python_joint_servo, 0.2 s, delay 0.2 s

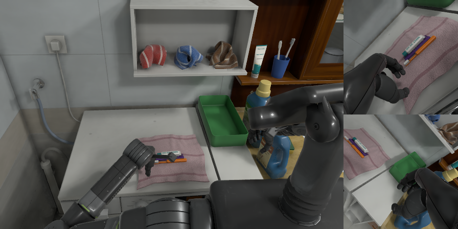R joints 70 44 -53 134 56 -92 53, 406 -111 187, 8 4 -100, 92 38 9, 37, tips 15 21 124, 21 72 126, 4 72 125, -12 72 122, -28 75 109. L joints 19 55 -19 129 39 -78 36, 427 272 56, 7 -1 -100, -99 11 -7, 30, tips 15 -24 125, 24 -69 125, 7 -69 125, -10 -41 66, -21 -40 59. Torso joints 293. Base. Camera -252 249 786, 81 -7 -58, -6 -100 3
right.servo_j([1.213, 0.772, -0.922, 2.331, 0.973, -1.612, 0.922])
right.gripper.move(0.037)
right.move_thumb(0.015, 0.021, 0.124)
right.move_index(0.021, 0.072, 0.126)
right.move_middle(0.004, 0.072, 0.125)
right.move_ring(-0.012, 0.072, 0.122)
right.move_little(-0.028, 0.075, 0.109)
left.servo_j([0.333, 0.956, -0.324, 2.249, 0.679, -1.366, 0.631])
left.gripper.move(0.030)
left.move_thumb(0.015, -0.024, 0.125)
left.move_index(0.024, -0.069, 0.125)
left.move_middle(0.007, -0.069, 0.125)
left.move_ring(-0.010, -0.041, 0.066)
left.move_little(-0.021, -0.040, 0.059)
torso.move(0.293)
base.move(0.000, 0.000, 0.000)

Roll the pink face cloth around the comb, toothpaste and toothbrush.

right.servo_j([1.206, 0.542, -1.070, 2.249, 0.792, -1.695, 1.046])
right.gripper.move(0.025)
right.move_thumb(0.016, 0.033, 0.122)
right.move_index(0.021, 0.064, 0.125)
right.move_middle(0.004, 0.068, 0.124)
right.move_ring(-0.012, 0.070, 0.122)
right.move_little(-0.027, 0.071, 0.109)
left.servo_j([0.325, 0.951, -0.333, 2.237, 0.682, -1.366, 0.630])
left.move_middle(0.007, -0.070, 0.125)
